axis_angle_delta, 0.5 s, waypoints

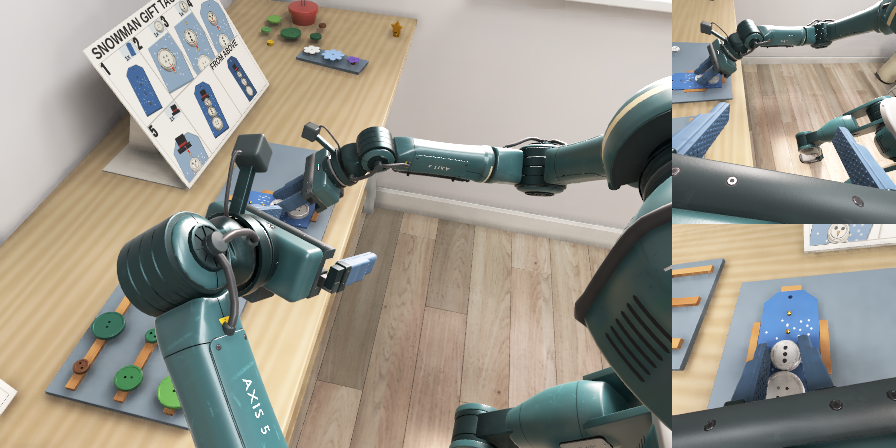R 602 -307 29, 78 17 -60, 21 -98 0, 31. L 445 21 295, -29 -78 -56, -94 35 -1, 110. Base. Camera 340 415 707, 15 -71 -69, -97 -23 3

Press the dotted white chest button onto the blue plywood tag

right position: 0.0 0.0 -0.1; rotation: -0.99 0.06 0.10 0.1; gripper: 4.3
left position: 0.0 0.0 0.0
base: 0.0 0.0 0.0
